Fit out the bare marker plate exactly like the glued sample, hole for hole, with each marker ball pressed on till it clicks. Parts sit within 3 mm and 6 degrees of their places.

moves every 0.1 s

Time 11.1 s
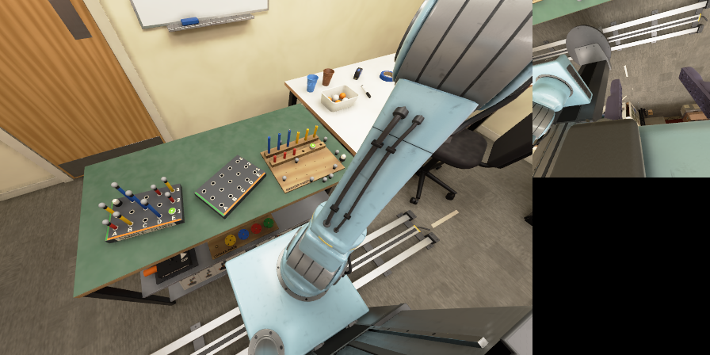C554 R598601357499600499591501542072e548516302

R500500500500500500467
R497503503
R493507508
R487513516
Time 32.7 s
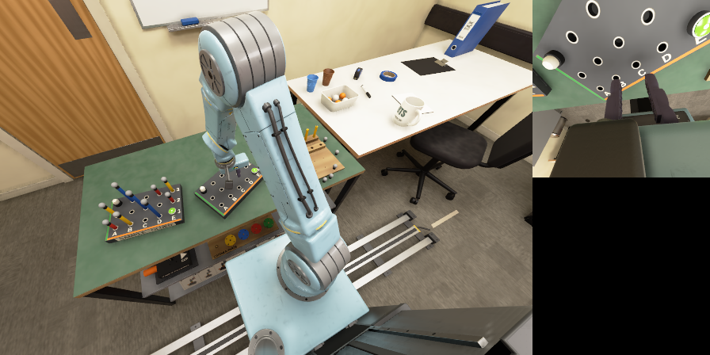C554 R470651359500600500591500543030e495530325

R554501512
R552502511
R552503511
R553504511
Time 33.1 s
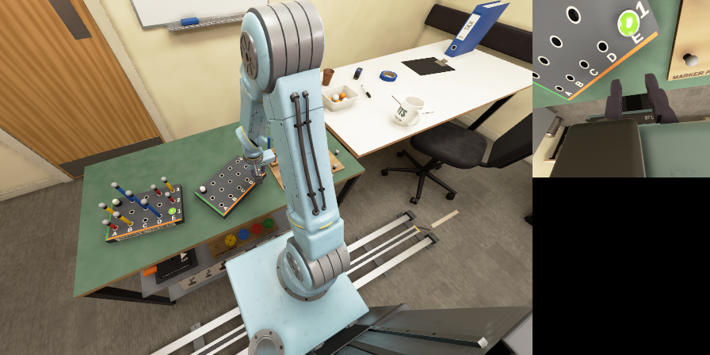C554 R493652364500600500591500542030e508528329

R553506512
R551509511
R541513509
R529517506
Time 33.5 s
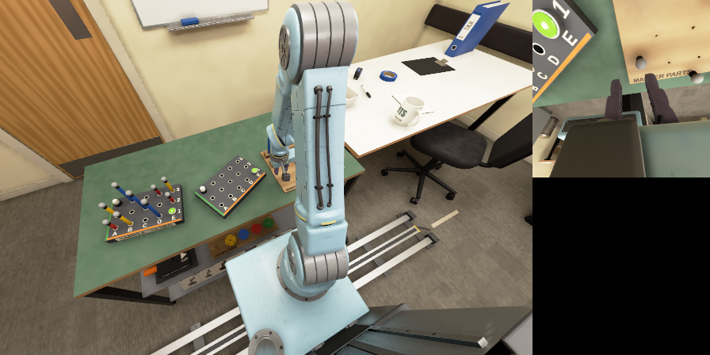C554 R515656368499600500591501543030e521530336

R514514503
R505508501
R500504500
R500502500
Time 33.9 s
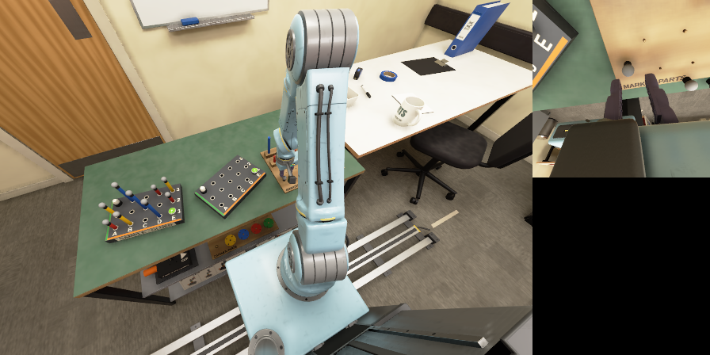C554 R518660369500600500591500542030e523532341

R500501500
hold
hold
hold
R500506500
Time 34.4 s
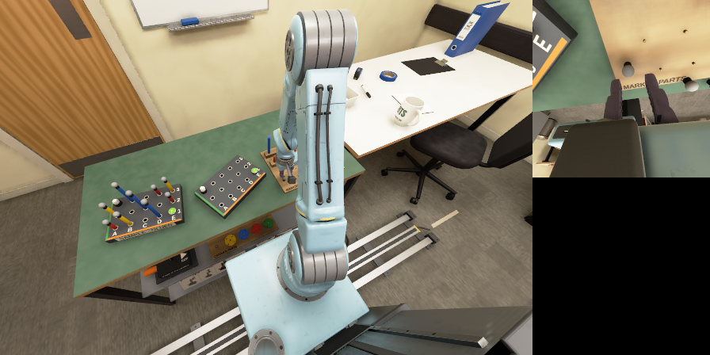C554 R519661369500600500591500542030e523533341

R500513500
R500515500
R500514499
R500511500
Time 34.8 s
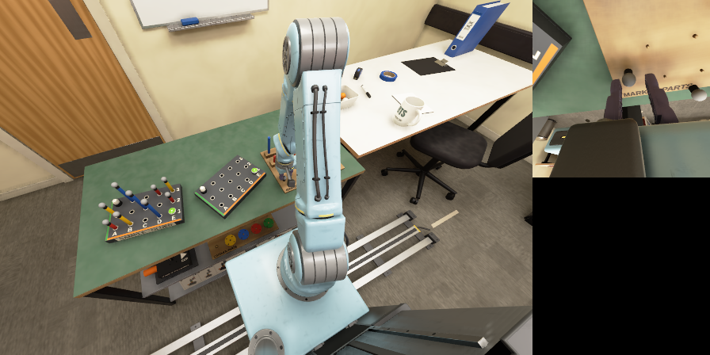C554 R519667369500600500591500542030e522537346

R500507501
R501504500
hold
hold
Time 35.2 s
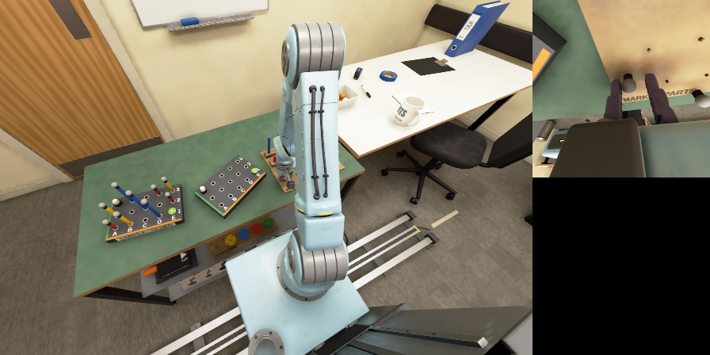C554 R519669369500600500591500542030e522538348

R500500501500500500470
hold
R500500500
hold
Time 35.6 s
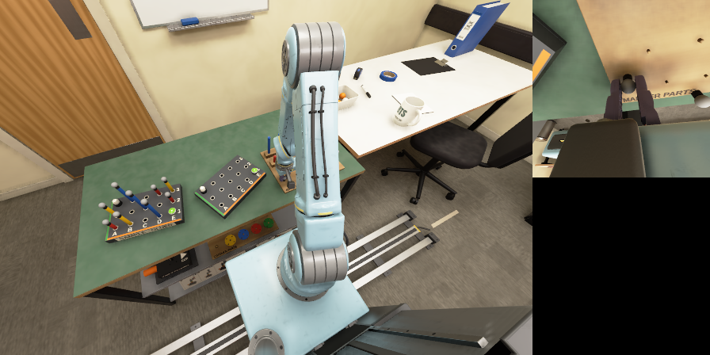C554 R519669369500600500591500542018e522538348

hold
hold
hold
hold
R500496500
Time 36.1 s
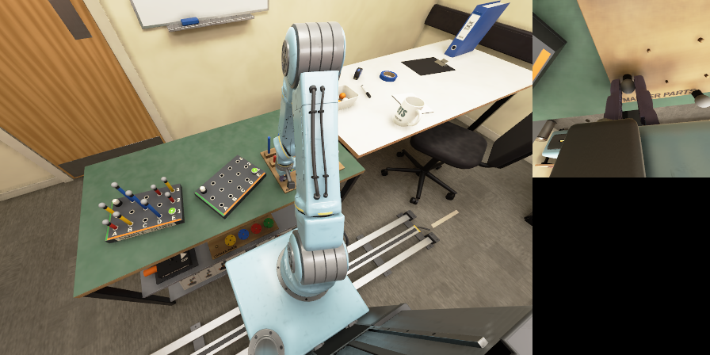C554 R519669369500600500591500542017e522538348

R499490501
R497484506
R494479513
R491474523
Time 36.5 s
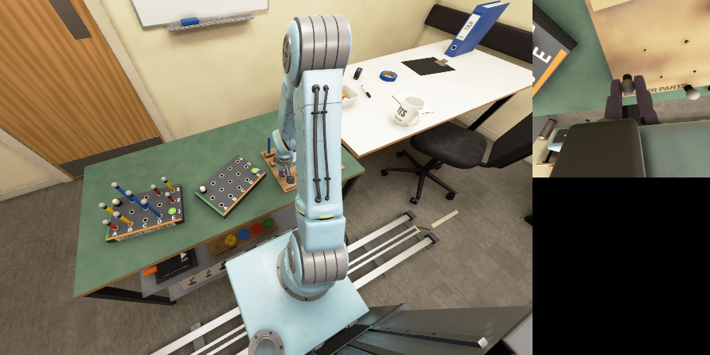C554 R517662372500600500591500542017e522534343

R487471531
R485471535
R486475534
R489484528
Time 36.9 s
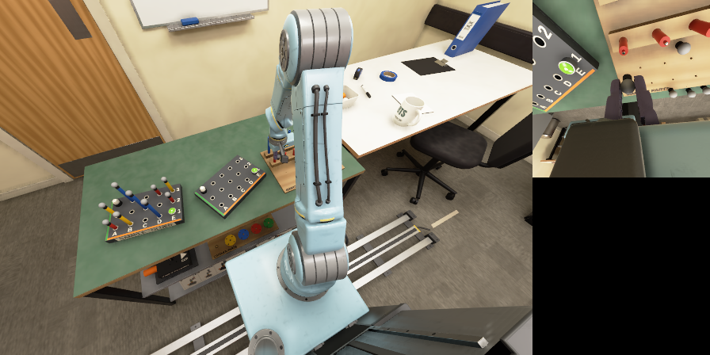C554 R512650386500600500591500542017e520532340

R492494519
R496501510
R499505503
R500505500
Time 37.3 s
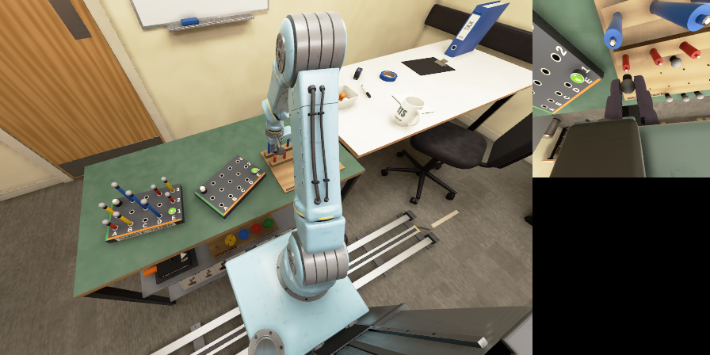C554 R509649392500600500591500542017e519534342

hold
hold
hold
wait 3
R500505500
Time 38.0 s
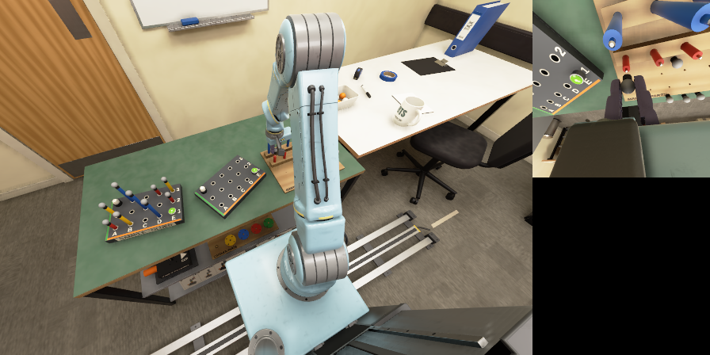C554 R509650392500600500591500542017e519534342

R500509500
R500509500
R500506500
R500505500
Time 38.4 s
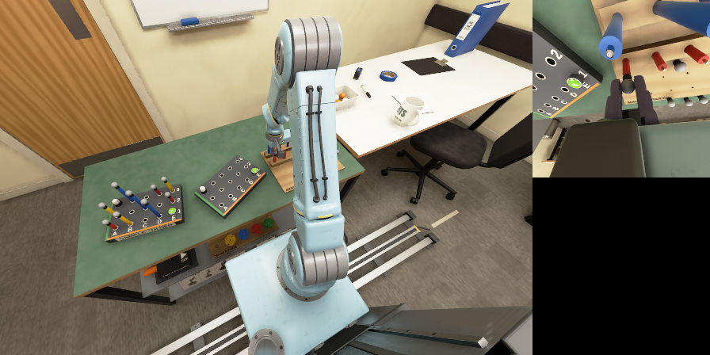C554 R509653392500600500591500542017e519536344

R500504500
hold
hold
hold
R500504500
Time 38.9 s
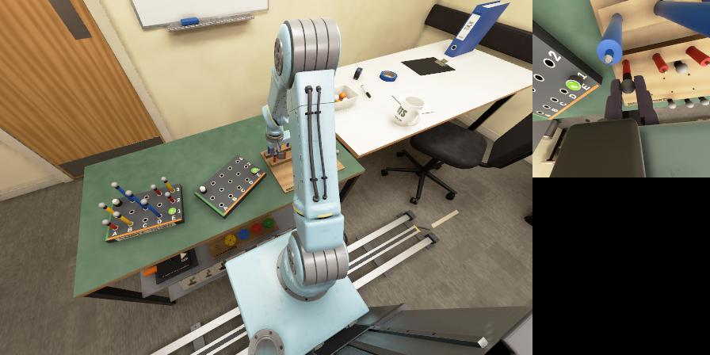C554 R509654391500600500591500542017e519536345

R500507500
R500508500
R500511499
R500511499500500500500
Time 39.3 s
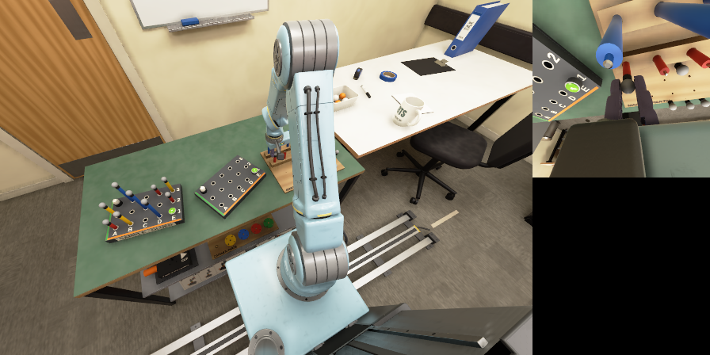C554 R509656392500600501591500542017e518537346

hold
hold
R500503499
R500494499
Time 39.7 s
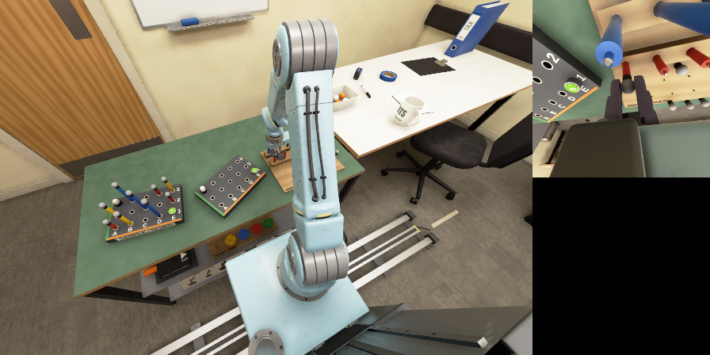C554 R510655392500600501591499543017e518537345

R500483499
R498474499
R490474498
R480479496
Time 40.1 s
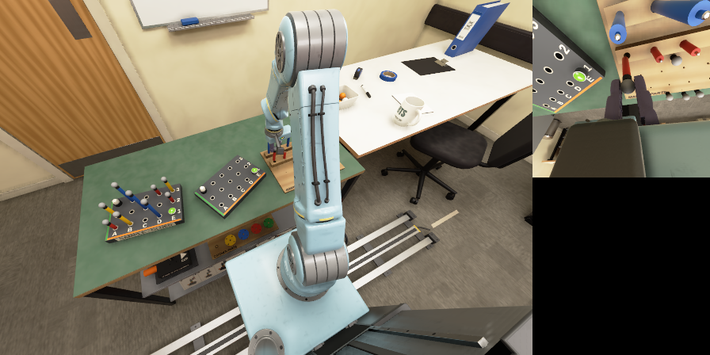C554 R508646391500600500591500542017e518532339

R468484494
R459489492
R455493491
R454496491
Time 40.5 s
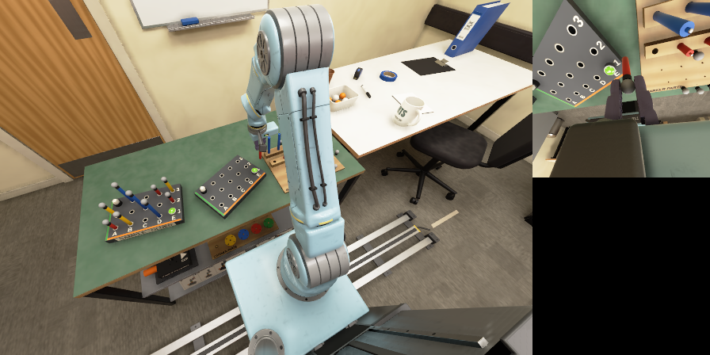C554 R491641388500600500591500542017e511530334

R454498491
R454499491
R455502491
R457505492
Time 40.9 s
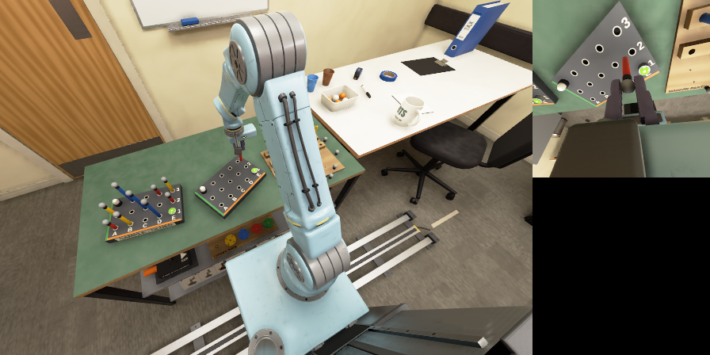C554 R471641384500600500591499542017e500532333

R466510494
R477514496
R489513498
R497508499
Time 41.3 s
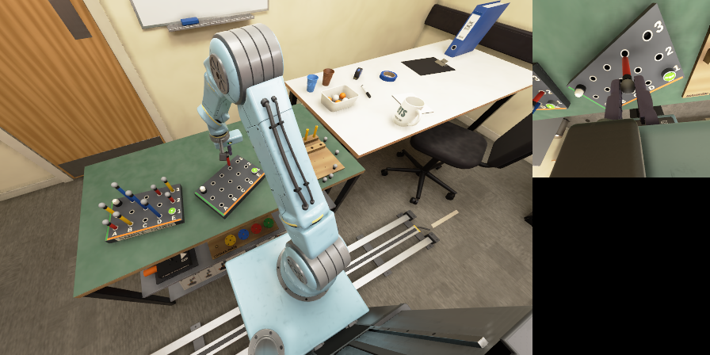C554 R460646382500600500591499542017e493536334

R500504500
hold
hold
hold
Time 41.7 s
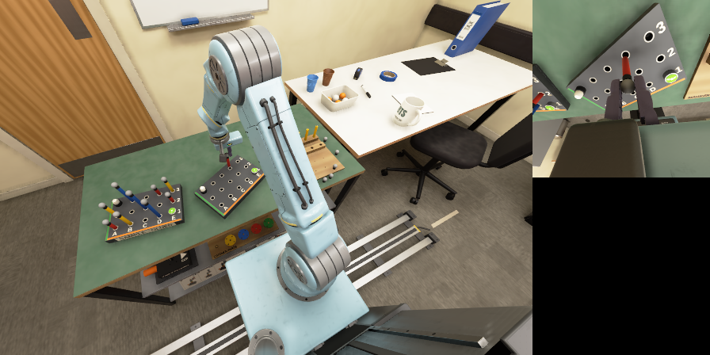C554 R460647382500600500591500542017e493537335

hold
R501505500
R502510500
R501510500
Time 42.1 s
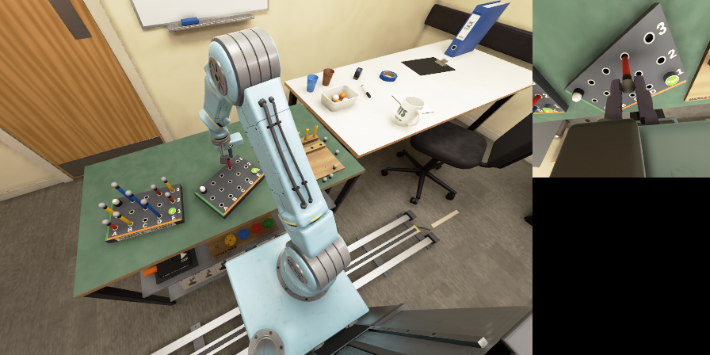C554 R461650382500600500591500542017e492538336

R500507500
R500505500
R500504500
hold
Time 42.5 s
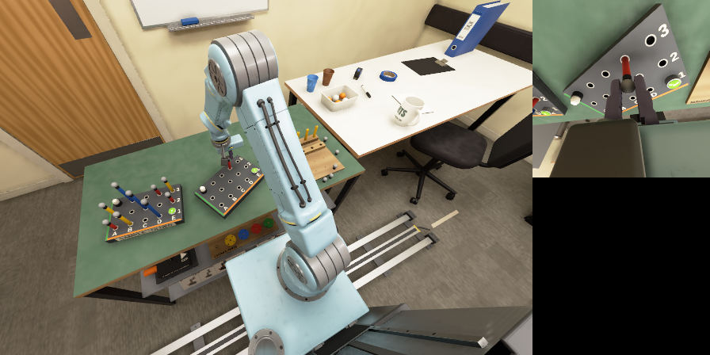C554 R461651382500600501591500543017e492539337

hold
hold
R500505500
R500510500
R500511500
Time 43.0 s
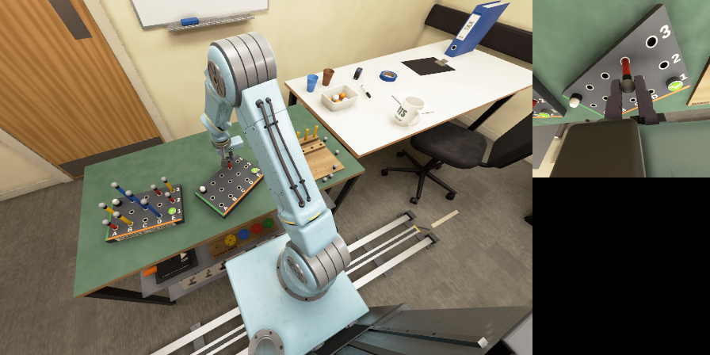C554 R461654382500600501590500543017e491540338

R500507499
R500503500
hold
hold
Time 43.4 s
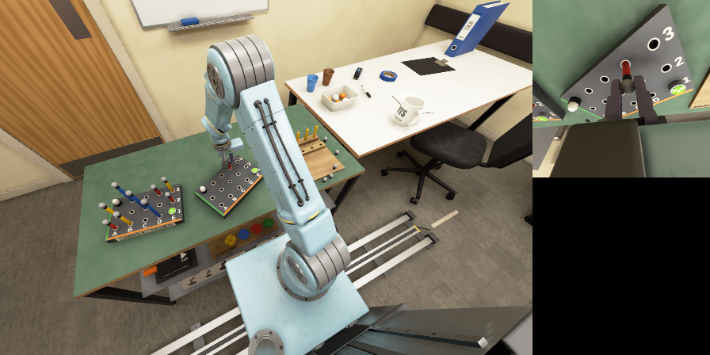C554 R461656382500600501591500542017e490541339

hold
R500501500500500500513
hold
hold
hold
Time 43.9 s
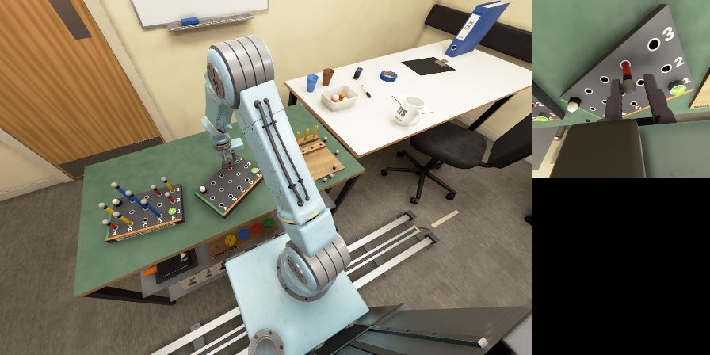C554 R461656382500600501591500542030e490541339

hold
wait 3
R499498499
R499494499
R499488499
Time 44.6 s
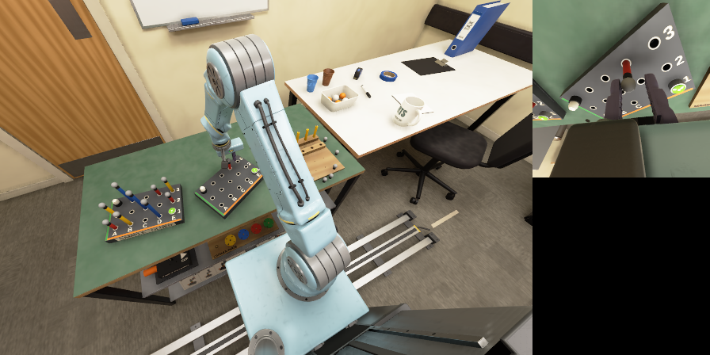C554 R460655382500600500591500542030e490540338

R501482500
R510481501
R522484504
R535490506
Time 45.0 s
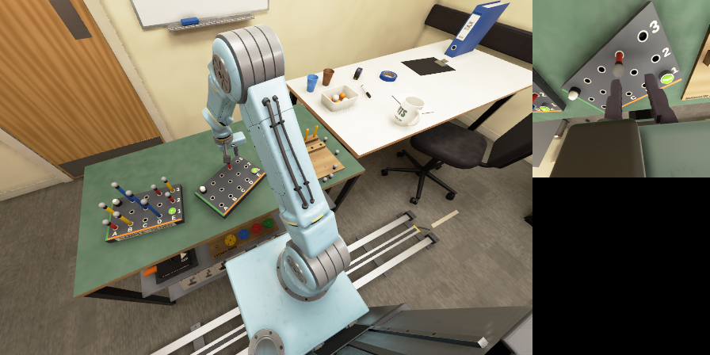C554 R465647383500600501591500542030e495536335

R544495508
R548500508
R549502508
R549503509
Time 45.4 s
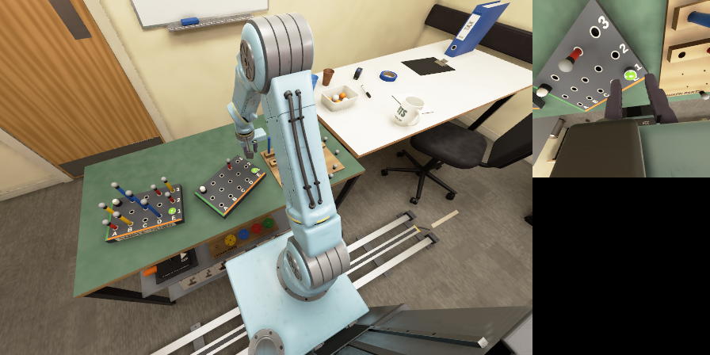C554 R485646386500600500591500543030e507533337

R549505509
R549506508
R549507508
R548508509
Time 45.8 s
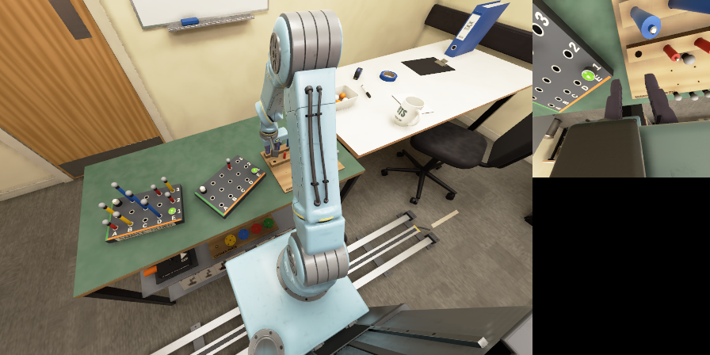C554 R507649390500600500591500543030e518533340

R549509508
R547511508
R544514508
R535517506
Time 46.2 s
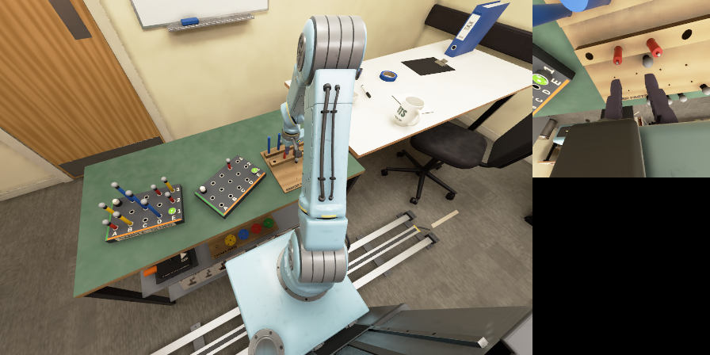C554 R527654393500600500591500543030e530536345

R525518504
R512515502
R503509501500500499500
R499504500
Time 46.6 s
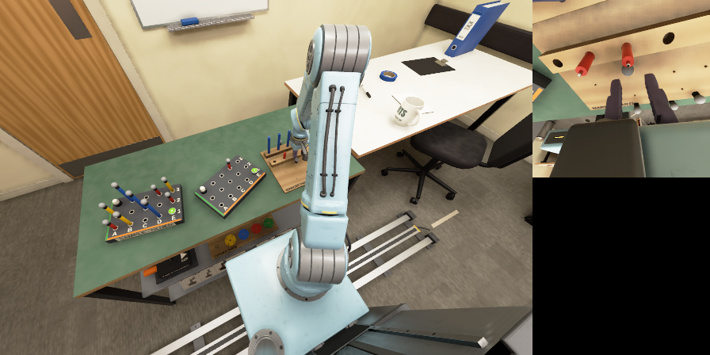C554 R534660394500600500590500543030e534540350

hold
R501501500
hold
R500500500
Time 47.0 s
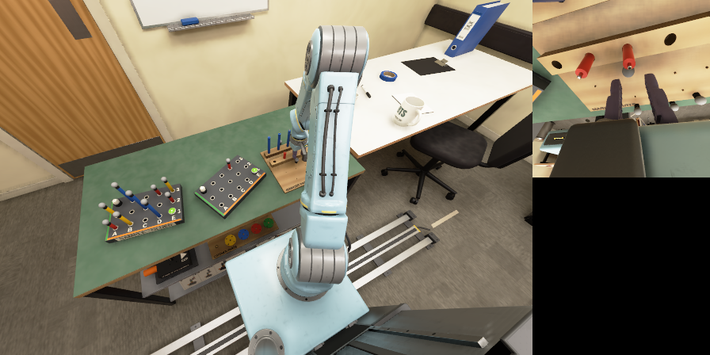C554 R534661394500600500590500543030e533540350

hold
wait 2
R500506500
R500513499
R500515499
